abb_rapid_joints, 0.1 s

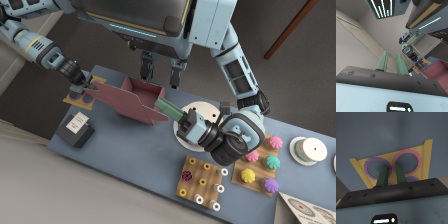R joints 111 65 -123 136 -122 67 -12, 305 -280 12, 0 -1 -100, 100 1 0, 20. L joints 59 47 -10 113 -28 70 -114, 399 194 426, -23 -95 21, -54 -6 -84, 22. Torso joints 400. Base. Camera 545 274 819, -31 -13 -94, -33 94 -2
T_ROB_R: MoveAbsJ [110.8,65.2,-122.8,136.1,-122.0,66.9,-11.9], vmax, fine, tool0;
T_ROB_R: g_MoveTo 20.5;
T_ROB_L: MoveAbsJ [58.7,47.2,-10.2,112.5,-27.7,70.2,-114.4], vmax, fine, tool0;
T_ROB_L: g_MoveTo 22.3;
Set_torso [400.1];
Set_base [0.0,0.0,0.0];

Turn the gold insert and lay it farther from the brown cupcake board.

T_ROB_R: MoveAbsJ [110.2,64.9,-123.0,135.6,-122.9,66.5,-11.3], vmax, fine, tool0;
T_ROB_R: g_MoveTo 19.6;
T_ROB_L: MoveAbsJ [59.0,47.2,-10.3,112.3,-27.7,70.2,-114.3], vmax, fine, tool0;
Set_base [-0.1,0.1,0.0];
